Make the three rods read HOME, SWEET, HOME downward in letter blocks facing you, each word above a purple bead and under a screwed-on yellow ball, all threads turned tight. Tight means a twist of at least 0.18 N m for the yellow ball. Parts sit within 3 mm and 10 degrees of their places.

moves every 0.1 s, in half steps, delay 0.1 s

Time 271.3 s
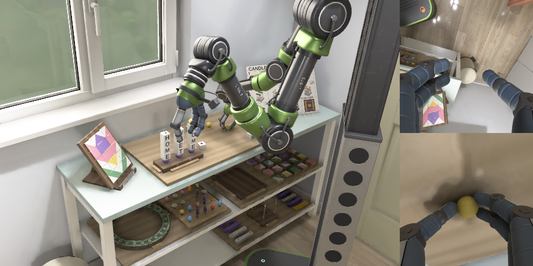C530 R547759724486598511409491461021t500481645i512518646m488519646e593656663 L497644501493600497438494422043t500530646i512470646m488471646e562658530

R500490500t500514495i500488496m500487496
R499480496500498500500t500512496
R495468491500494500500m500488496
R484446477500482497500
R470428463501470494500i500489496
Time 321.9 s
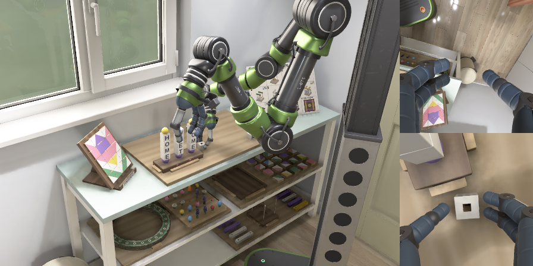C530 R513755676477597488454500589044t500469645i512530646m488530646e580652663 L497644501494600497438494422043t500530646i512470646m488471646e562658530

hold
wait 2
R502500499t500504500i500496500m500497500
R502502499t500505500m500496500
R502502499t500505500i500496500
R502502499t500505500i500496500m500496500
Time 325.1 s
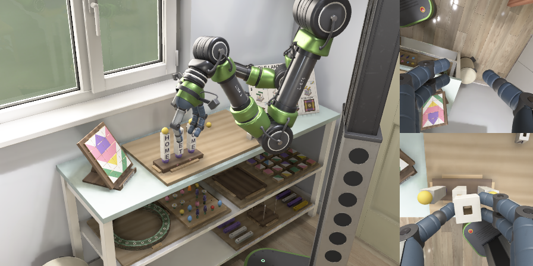C530 R488699649485597520575498566026t500480644i512523646m488523646e595659644 L497644501494600497438494422043t500530646i512470646m488471646e562658530

R498508494500506503500
hold
hold
hold
Rt500515495
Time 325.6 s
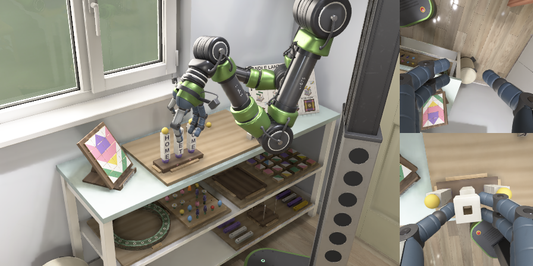C530 R486701647485597521579499561026t500480644i512523646m488523646e594659643 L497644501494600497438494422043t500530646i512470646m488471646e562658530

hold
hold
R504500502
hold
hold
hold
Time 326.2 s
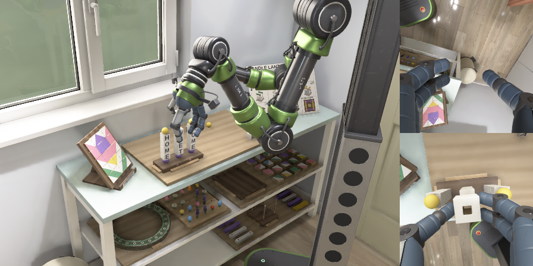C530 R486701647485597521579499561026t500479644i512522646m488522646e595659643 L497644501494600497438494422043t500530646i512470646m488471646e562658530

R501504502500502500500t500515495i500487496m500487496
R501508504501502502500
R501514504t500514495
R503518503501502502500
R501522502
R503522500
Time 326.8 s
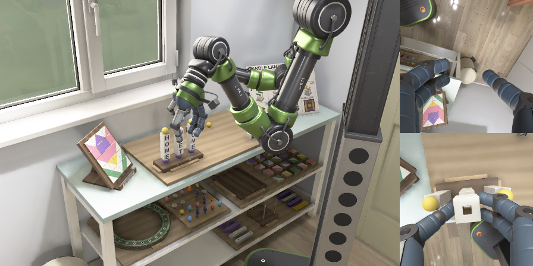C530 R486704648485596522580499560026t500479644i512522646m488522646e595659643 L497644501494600497438494422043t500530646i512470646m488471646e562658530

R503520500
R503518500
R501516502
R501516502
R503522500
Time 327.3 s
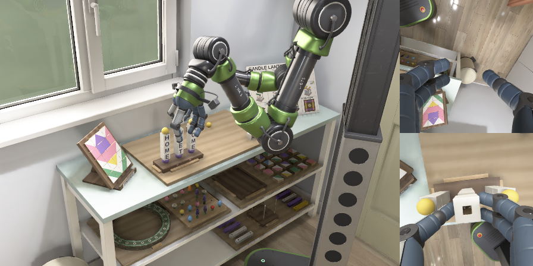C530 R486708648485596522580499560026t500479644i512522646m488522646e595659643 L497644501494600497438494422043t500530646i512470646m488471646e562658530

R503526500
R503524500
R503520500
R503512500
R503510500
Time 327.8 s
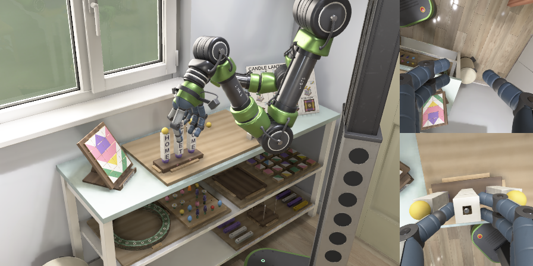C530 R486713648485596522580499560026t500479644i512522646m488522646e595659643 L497644501494600497438494422043t500530646i512470646m488471646e562658530

hold
hold
hold
Rt500511497i500490497m500490497
R501498502500502500500t500504499i500497499m500497499
Rt500499500i500501500m500501500
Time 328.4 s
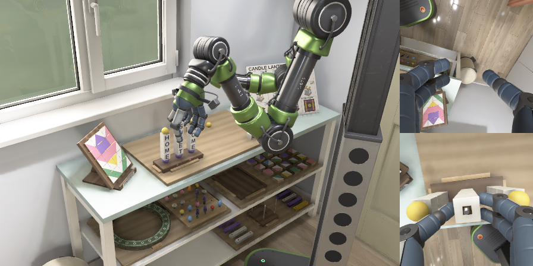C530 R486714648485596522580499560026t500479644i512522646m488522646e595659643 L497644501493600497438494422043t500530646i512470646m488471646e562658530

R501494502498502501500t500498500i500502500m500502500
R503482500t500497500i500503500m500503500
R504466502500498500500
R506446508500500500500
R509434518499502498500t500498500i500501500
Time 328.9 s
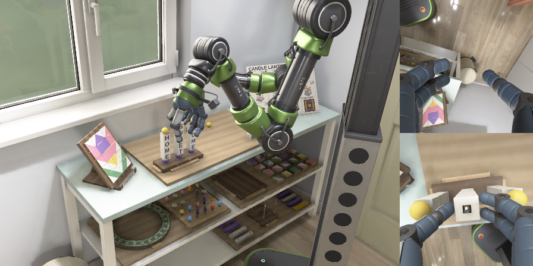C530 R486712648485596522581499559033t500476645i512525646m488525646e596659643 L497644501494600497438494422043t500530646i512470646m488471646e562658530

R518448542497510500500t500497500i500501500
R529474564496516498500
R539512587495522497500
R545536600495526497500t500499501m500501501
R549552607496528495500
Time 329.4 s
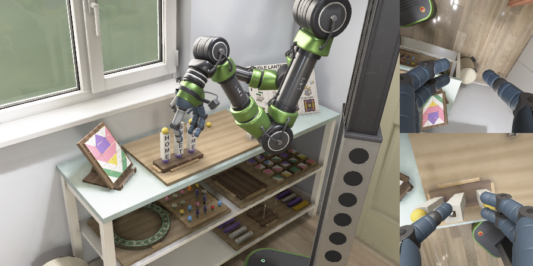C530 R490704657487597521585500553037t500472645i512526646m488526646e598659645 L497644501494600497438494422043t500530646i512470646m488471646e562658530

R547558609496530495500
R549558607496530495500
R549558607496528495500
R549558607496528495500
R549558607496528495500
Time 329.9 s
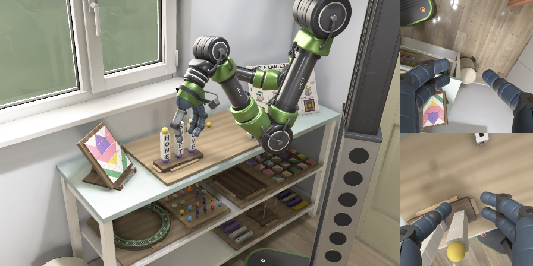C530 R500716681495598519594498534038t500472646i512526646m488527647e601660647 L497644501494600497438494422043t500530646i512470646m488471646e562658530

R549558607497530497500
R549558607499530496500
R547556609499530496500
R547556609499528496500
R549556607499528496500
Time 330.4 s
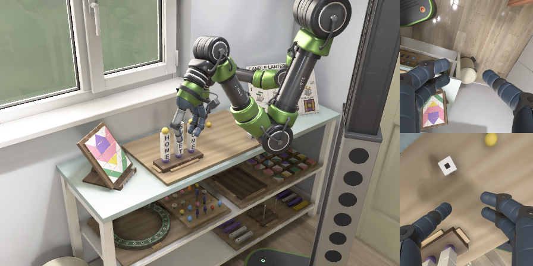C530 R510729704502599516599496512038t500472646i512526646m488527647e599659652 L497644501493600497438494422043t500530646i512470646m488471646e562658530

R547558606501528494500
R544560598501526494500
R539560587502524496500
R529552561500516497500
R520540538502510499500
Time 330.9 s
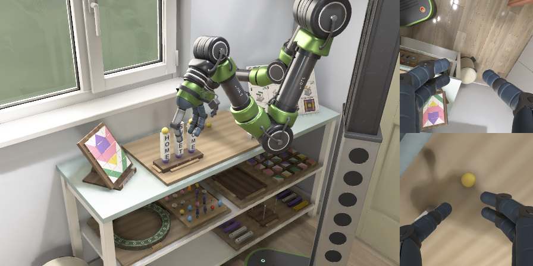C530 R519742726509599514599492492038t500472646i512526646m488527647e593656663 L497644502493600497438494422043t500530646i512470646m488471646e562658530

R509522518502504499500
hold
R503500500
hold
hold
